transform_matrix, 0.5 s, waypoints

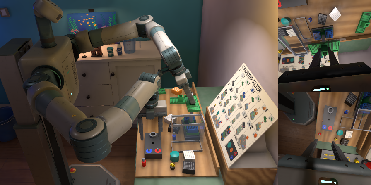R 505 -280 990, 0 0 -100, 100 1 0, 63. L 711 -39 1010, 41 1 -91, -1 100 0, 28. Base. Camera 513 -1119 1720, -5 85 -52, 100 2 -5
right matrix: -0.015 1.000 -0.004 0.505 1.000 0.015 0.004 -0.280 0.004 -0.004 -1.000 0.990; gripper: 0.063
left matrix: -0.911 -0.009 0.412 0.711 -0.007 1.000 0.006 -0.039 -0.412 0.002 -0.911 1.010; gripper: 0.028
base: 0.000 0.000 0.000

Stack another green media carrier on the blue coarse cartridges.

right matrix: -0.014 1.000 -0.004 0.505 1.000 0.014 0.003 -0.280 0.003 -0.004 -1.000 0.990
left matrix: -0.911 -0.008 0.412 0.711 -0.007 1.000 0.005 -0.039 -0.412 0.002 -0.911 0.937; gripper: 0.026
